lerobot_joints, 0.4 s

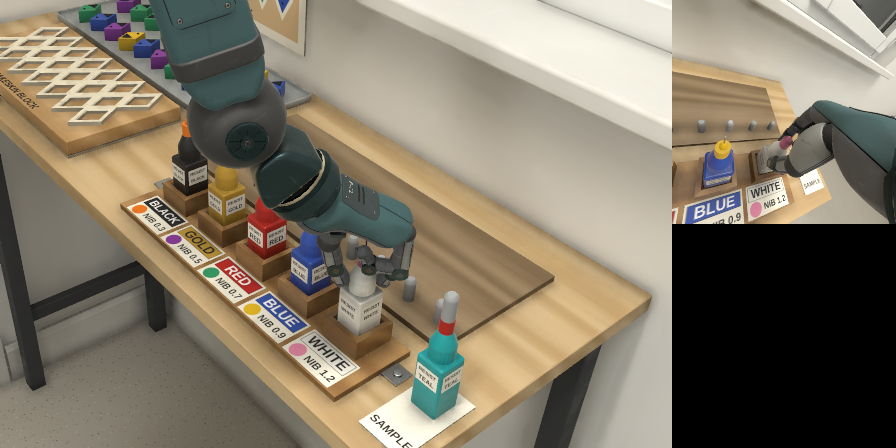R joints 16 52 112 -23 21, 596 -122 90, 12 19 -98, 85 -53 0, 13, tips 15 27 125, 15 66 125, 6 44 74. Torso joints 757. Camera 206 -633 606, 46 67 -58, 84 -53 6
{"j1.pos": 15.6, "j2.pos": 52.0, "j3.pos": 112.3, "j4.pos": -23.3, "j5.pos": 20.6, "grip.pos": 13, "thumb_x.pos": 15.4, "thumb_y.pos": 27.4, "thumb_z.pos": 124.7, "index_x.pos": 15.5, "index_y.pos": 66.1, "index_z.pos": 125.5, "middle_x.pos": 6.5, "middle_y.pos": 43.8, "middle_z.pos": 73.7, "t1.pos": 757.3}

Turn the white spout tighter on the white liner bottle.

{"j1.pos": 16.6, "j2.pos": 55.7, "j3.pos": 117.4, "j4.pos": -41.3, "j5.pos": 46.7, "grip.pos": 0, "thumb_x.pos": 17.7, "thumb_y.pos": 53.0, "thumb_z.pos": 115.6, "index_x.pos": 19.0, "index_y.pos": 42.0, "index_z.pos": 116.5, "middle_x.pos": 6.5, "middle_y.pos": 43.8, "middle_z.pos": 70.7, "t1.pos": 757.3}
